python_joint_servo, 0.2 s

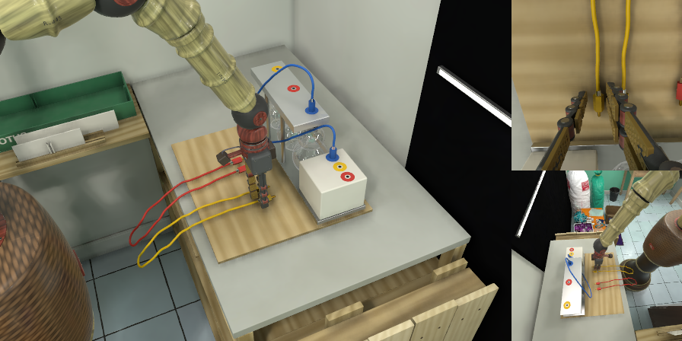R joints -2 47 29 76 -2 25 14, 669 19 876, 4 -1 -100, 19 98 0, 31. Torso joints 411. Camera 240 -734 1773, 36 64 -68, 85 -53 -6
arm.servo_j([-0.033, 0.827, 0.513, 1.320, -0.027, 0.434, 0.253])
arm.gripper.move(0.031)
torso.move(0.411)

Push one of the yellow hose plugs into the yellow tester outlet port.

arm.servo_j([-0.033, 0.837, 0.514, 1.313, -0.029, 0.432, 0.255])
arm.gripper.move(0.000)
